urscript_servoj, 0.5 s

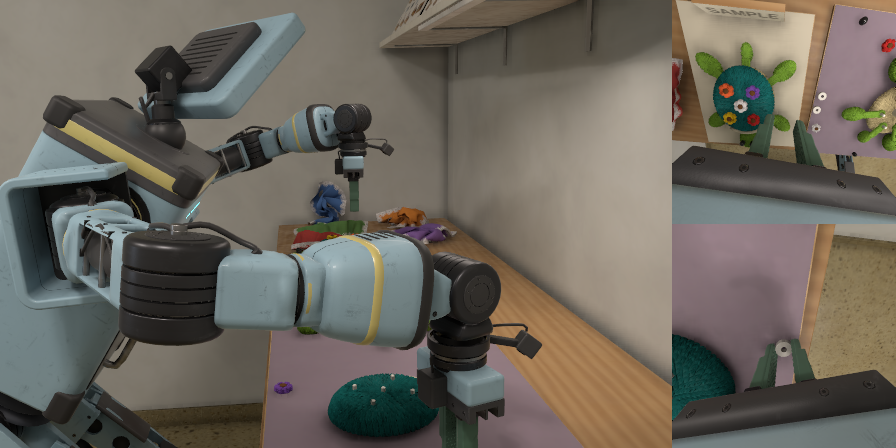R joints 126 65 -102 89 -89 81 5, 535 -453 25, 0 -1 -100, 31 -95 1, 21. L joints 137 62 -87 98 100 -104 -150, 507 373 192, 0 -1 -100, -13 -99 1, 28. Torso joints 322. Base. Camera 353 -1102 440, 7 98 -19, 100 -8 -3
servoj([2.2077, 1.1427, -1.7837, 1.5512, -1.5493, 1.4173, 0.0914]) # right
rq_move(207) # right
servoj([2.3925, 1.0856, -1.5270, 1.7176, 1.7399, -1.8133, -2.6108]) # left
rq_move(190) # left
set_torso([0.322])
set_base([0.000, 0.000, 0.0000])

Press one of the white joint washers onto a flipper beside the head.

servoj([2.2420, 1.1486, -1.7606, 1.5588, -1.5375, 1.4720, 0.0918]) # right
rq_move(255) # right
